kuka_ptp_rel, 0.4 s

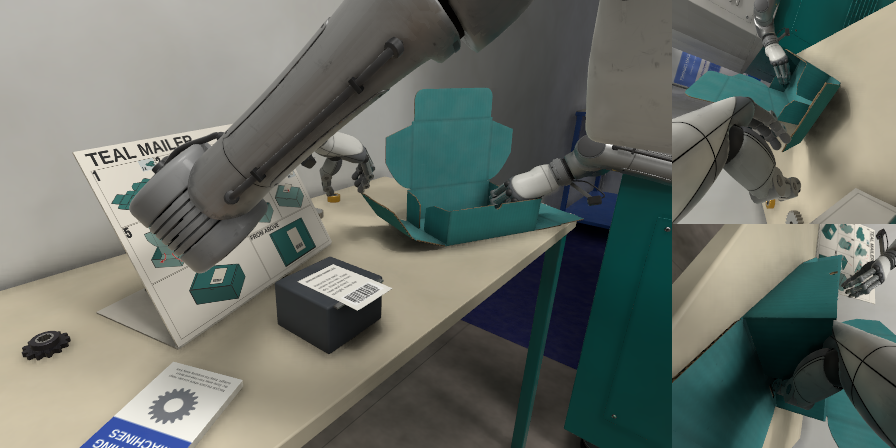R joints -2 35 -12 112 57 -46 -89, 575 -304 22, 74 -6 -67, 7 100 -1, 0, tips 18 47 132, 20 60 135, 5 59 135, -12 57 131. L joints 29 40 -34 112 68 -58 -57, 615 118 126, 45 -17 -87, 13 98 -13, 48, tips 13 -19 134, 25 -83 135, 6 -83 135, -12 -84 131. Torso joints 798. Base. Camera -146 513 372, 84 -41 -36, -44 -90 -1

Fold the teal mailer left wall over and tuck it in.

R: PTP_REL {A1 0.01, A2 -0.03, A3 -0.02, A4 0.06, A5 -0.14, A6 -0.05, A7 0.10}
L: PTP_REL {A1 -0.16, A2 0.12, A3 0.08, A4 0.05, A5 0.13, A6 0.07, A7 -0.16}
L: GRIP(48.1)
